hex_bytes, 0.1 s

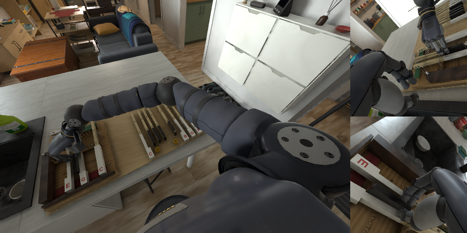R -416 516 198, -9 100 1, -87 -8 -49, 10, tips 15 34 124, 24 59 125, 6 59 126, -10 43 56, -22 42 51. L -627 368 73, 17 96 24, -55 29 -78, 14, tips 15 -32 124, 23 -61 125, 6 -61 125, -10 -40 66, -21 -39 59. Base. Camera 1500, 0 79 62, 100 0 0

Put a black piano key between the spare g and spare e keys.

800800800800800800DBB800800800800800800800800800800800800800800800800800800800800800DB0800800800800800800800800800800800800800800800800800800
